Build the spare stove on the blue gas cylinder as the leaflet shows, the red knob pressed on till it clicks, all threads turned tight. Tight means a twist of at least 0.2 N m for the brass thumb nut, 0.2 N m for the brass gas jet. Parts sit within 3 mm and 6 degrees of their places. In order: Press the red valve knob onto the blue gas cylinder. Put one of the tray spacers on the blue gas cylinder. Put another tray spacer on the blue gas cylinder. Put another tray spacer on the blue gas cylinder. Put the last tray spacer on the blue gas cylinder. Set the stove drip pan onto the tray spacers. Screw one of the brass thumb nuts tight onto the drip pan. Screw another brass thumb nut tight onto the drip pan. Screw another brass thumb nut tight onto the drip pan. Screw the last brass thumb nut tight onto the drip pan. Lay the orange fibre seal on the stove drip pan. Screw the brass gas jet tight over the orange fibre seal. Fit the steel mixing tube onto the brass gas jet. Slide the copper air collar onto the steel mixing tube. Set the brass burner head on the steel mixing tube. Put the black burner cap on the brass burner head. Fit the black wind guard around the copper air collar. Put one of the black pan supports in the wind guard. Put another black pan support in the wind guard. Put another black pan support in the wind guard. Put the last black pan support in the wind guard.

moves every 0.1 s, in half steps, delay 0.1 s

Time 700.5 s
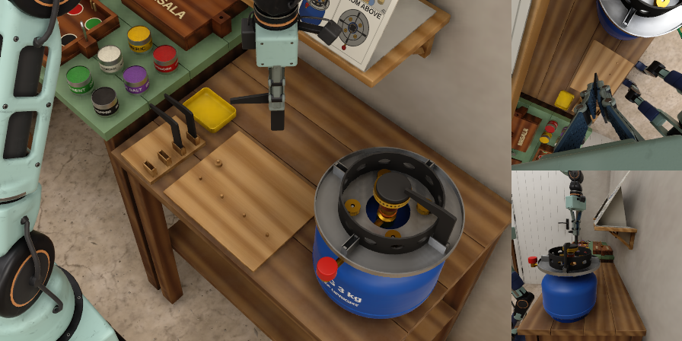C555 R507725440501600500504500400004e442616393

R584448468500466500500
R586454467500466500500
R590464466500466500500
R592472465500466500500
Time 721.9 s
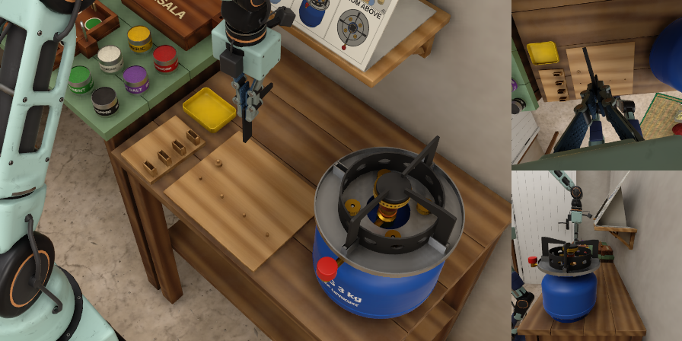C555 R495743449498600499576501435004e444621399

R568450444500588500500
R568450444500586500500
R568450442497586499500
R567452445497586499500
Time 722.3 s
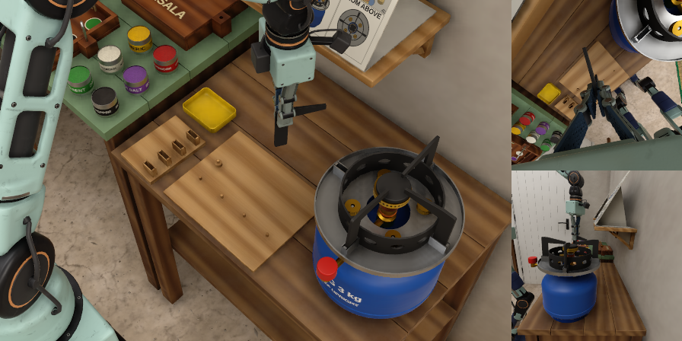C555 R510732436498600500520500402004e445618395

R568452444499588498500
R565454447499582498500
R561458451499574498500
R549474460499558498500
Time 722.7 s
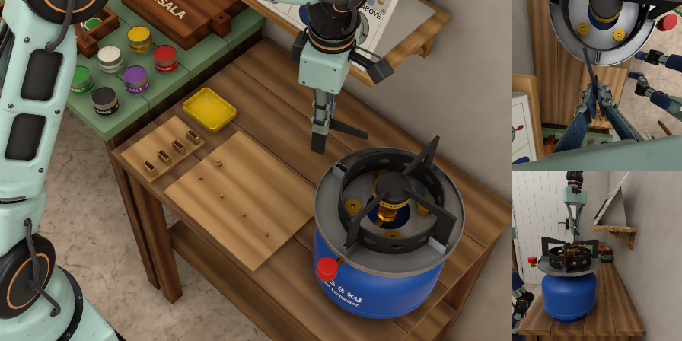C555 R524721424499600500457499410004e448619393

R534492470499538498500e512512510
R520510484499520498500
R506520498500506500500
R500514500
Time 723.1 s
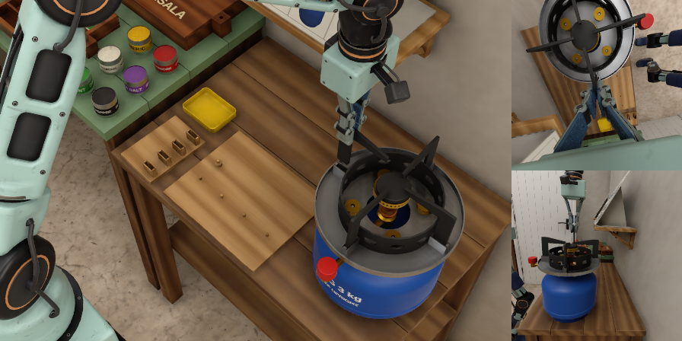C555 R532719417499600500430500428004e451621395

hold
R500500500
hold
hold
R499504498499500498500
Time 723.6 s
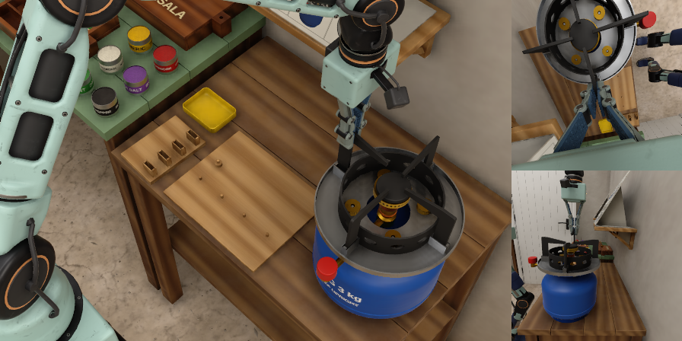C555 R533721417499600500430499429004e452622395

R499508498
R499508498
R500510500
R500510500
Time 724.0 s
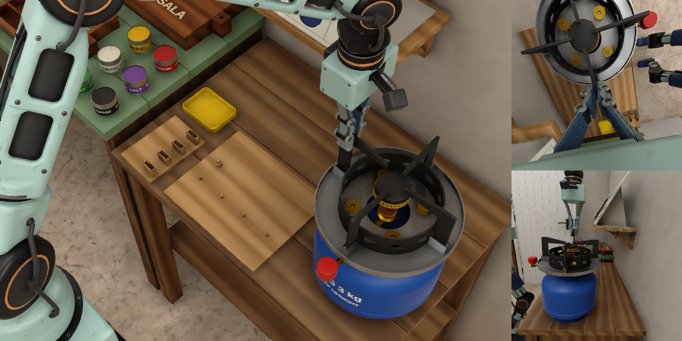C555 R532722417500600500430500429004e452622395

R500510500
R499508498
R500508500
R500508500
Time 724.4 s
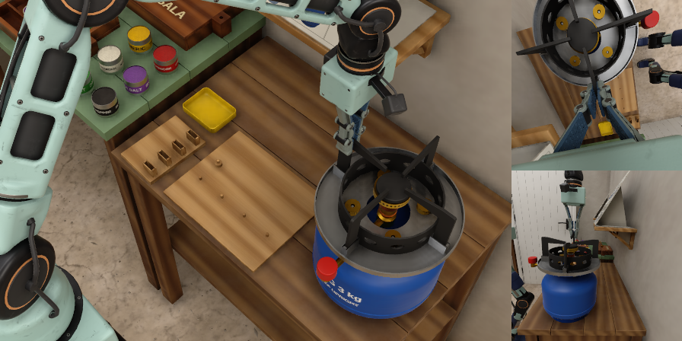C555 R532725417500600500430500429004e452622396

R500510500
R500510500
R500510500
R500508500
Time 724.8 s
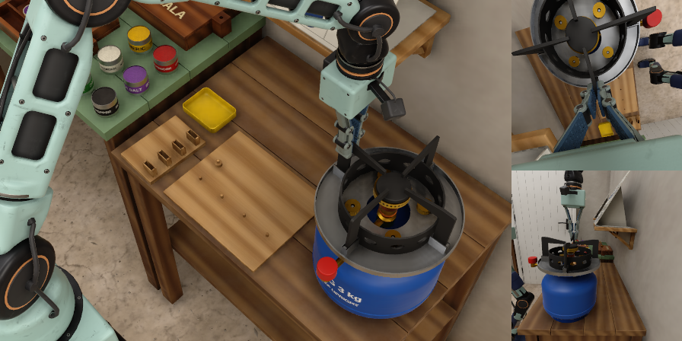C555 R532727417500600500430500429004e453623396

R500508500
hold
hold
hold
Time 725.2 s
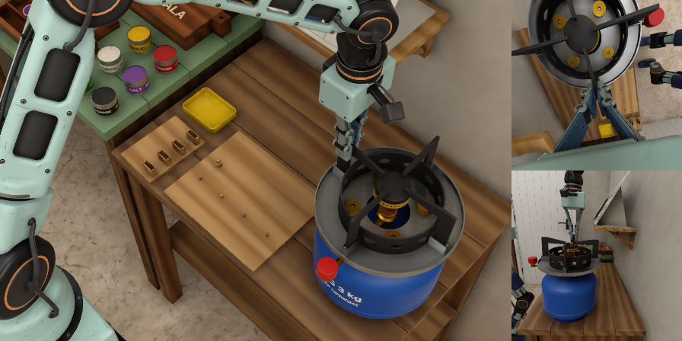C555 R532728417500600500430500429004e453623397

hold
R500502500500500500513
hold
hold
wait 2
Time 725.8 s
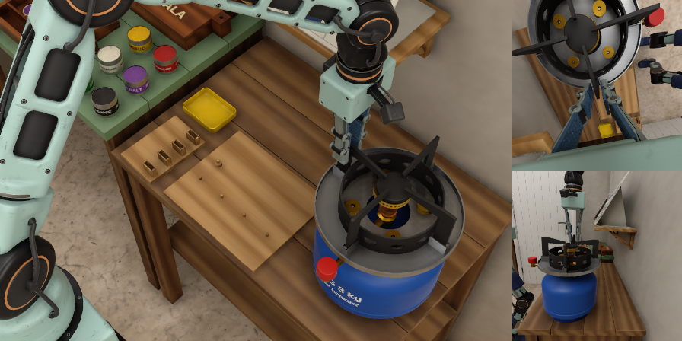C555 R532729417500600500430500429019e453623397

hold
R500488500
R500466500
R498444494500496500500
R493428488500492500500
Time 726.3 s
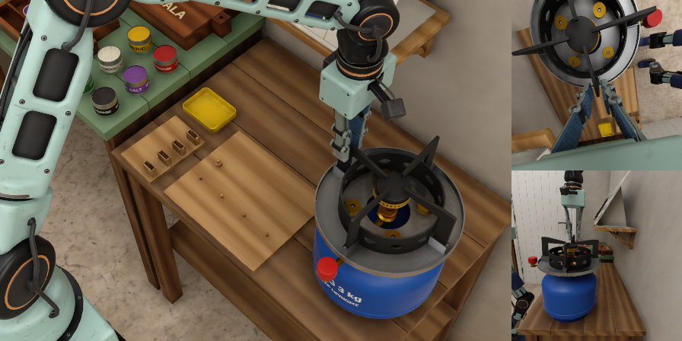C555 R532725417500600500430500429019e453622396

R480424469498476501500
R460434445498454501500
R451440429501440502540
R447440422501436502540
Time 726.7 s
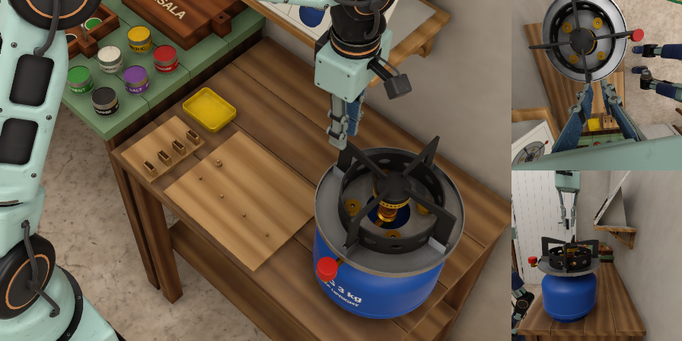C555 R528710410500600499445500417019e446614387

R451448427499440503538
R457456437498448501500
R466466451498460501500
R477478468499476503500
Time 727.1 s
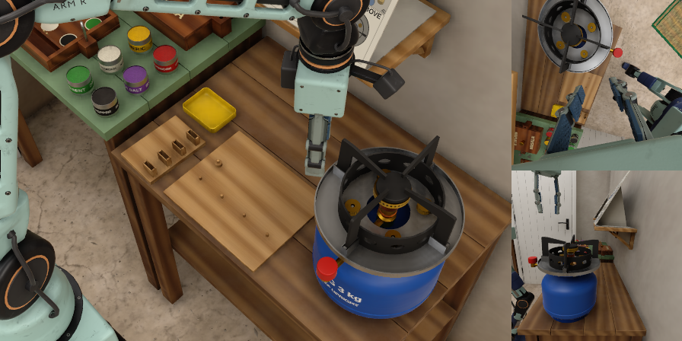C555 R517698394501600500486500401059e435605368

R489490483499488503500
hold
hold
hold
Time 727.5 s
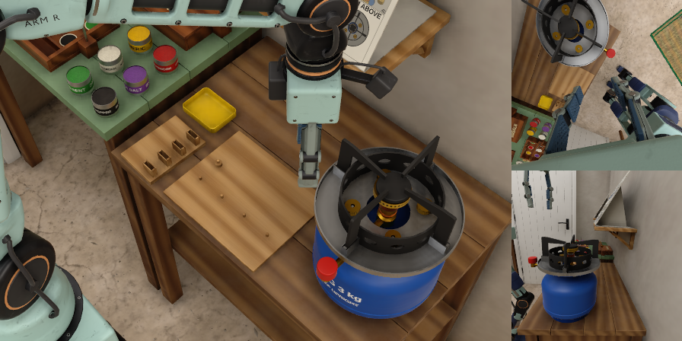C555 R514695390500600500499500400060e432603363

hold
hold
hold
hold
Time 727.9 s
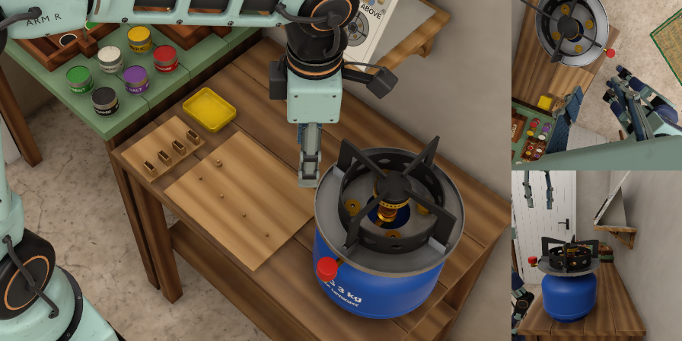C555 R514695390500600500498500400060e433603363

hold
hold
hold
hold
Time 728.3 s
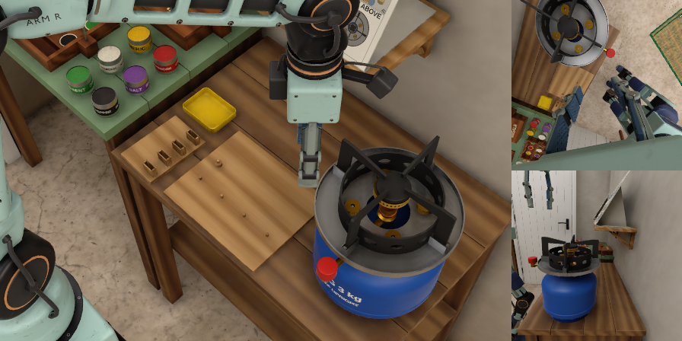C555 R514695390500600500498500400060e433603363

hold
hold
hold
hold
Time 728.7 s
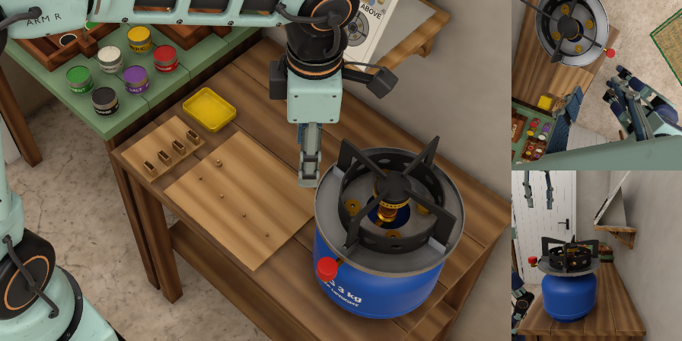C555 R514695390500600500498500400060e433603363

done
